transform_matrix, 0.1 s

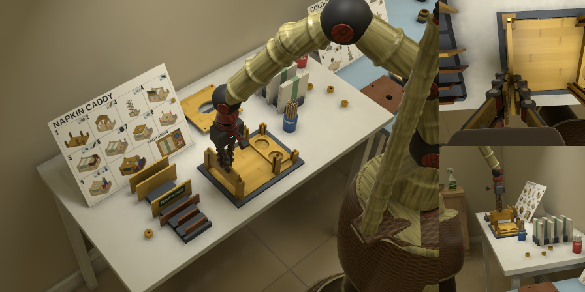R 384 419 117, 0 -1 -100, 29 -96 1, 5. Base. Camera -621 863 1447, 61 -25 -75, -38 -92 0
matrix: 0.958 0.287 0.002 0.384 0.287 -0.958 -0.013 0.419 -0.002 0.013 -1.000 0.117; gripper: 0.005
base: 0.000 0.000 0.000

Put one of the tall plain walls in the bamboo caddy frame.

matrix: 0.958 0.287 0.004 0.384 0.287 -0.958 -0.009 0.419 0.001 0.010 -1.000 0.095; gripper: 0.000
